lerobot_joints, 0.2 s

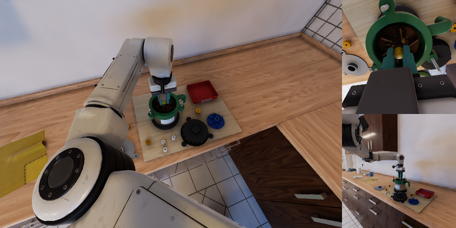R joints -58 74 88 82 -75 -89 -24, 842 125 158, 0 0 -100, 0 -100 0, 19. Torso joints 588. Base. Head -14 59. Camera 508 178 600, 50 -13 -86, -25 -97 0
{"j1.pos": -57.9, "j2.pos": 74.5, "j3.pos": 88.4, "j4.pos": 81.7, "j5.pos": -74.5, "j6.pos": -89.1, "j7.pos": -23.7, "grip.pos": 20, "t1.pos": 588.0, "forward.pos": 0.0, "left.pos": 0.0, "turn_left.pos": 0.0, "pan.pos": -14.3, "tilt.pos": 58.8}

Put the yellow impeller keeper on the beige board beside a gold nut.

{"j1.pos": -58.0, "j2.pos": 75.1, "j3.pos": 87.7, "j4.pos": 82.1, "j5.pos": -75.1, "j6.pos": -89.9, "j7.pos": -23.9, "grip.pos": 0, "t1.pos": 588.2, "forward.pos": 0.0, "left.pos": 0.1, "turn_left.pos": 0.0, "pan.pos": -14.2, "tilt.pos": 58.7}
